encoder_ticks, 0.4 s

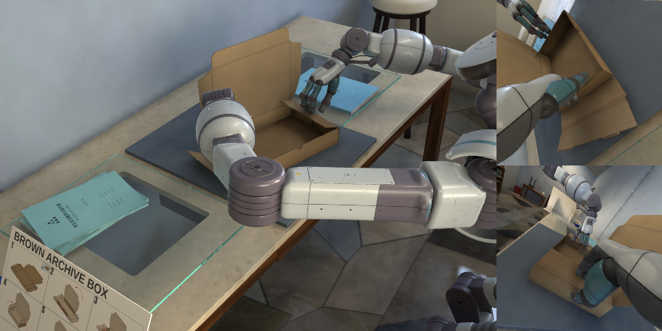R joints 95 56 -52 97 113 -61 -47, 763 -198 95, 8 32 -95, 24 91 33, 34, tips 21 30 153, 30 83 154, 6 85 154. L joints 133 44 -101 89 101 -56 -61, 863 176 66, 38 23 -89, 6 96 27, 0, tips 84 -118 99, 33 -100 129, 7 -104 137. Torso joints 280. Base. Camera -128 1264 1102, 51 -63 -59, -79 -61 -4
3133,2685,1452,3155,3334,1354,1514,34,21,30,153,30,83,154,6,85,154,3561,2545,903,3060,3201,1409,1354,0,84,-118,99,33,-100,129,7,-104,137,280,0,0,2048

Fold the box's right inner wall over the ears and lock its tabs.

3241,2625,1340,3143,3177,1246,1644,37,21,30,153,30,87,155,6,87,155,3560,2539,892,3059,3186,1408,1358,0,84,-118,98,36,-102,131,6,-107,138,280,0,0,2048
